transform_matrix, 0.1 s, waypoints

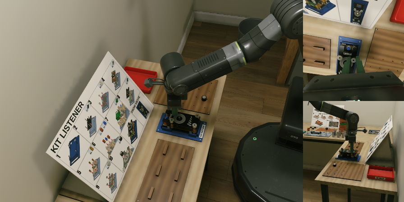R 333 -512 66, 0 0 -100, -93 -36 0, 14. Camera 978 -239 995, -55 -31 -78, -41 91 -8
matrix: 0.363 -0.932 -0.002 0.333 -0.932 -0.363 0.004 -0.512 -0.004 0.000 -1.000 0.066; gripper: 0.014

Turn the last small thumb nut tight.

matrix: -0.062 -0.998 0.001 0.333 -0.998 0.062 0.002 -0.512 -0.002 -0.001 -1.000 0.066; gripper: 0.000
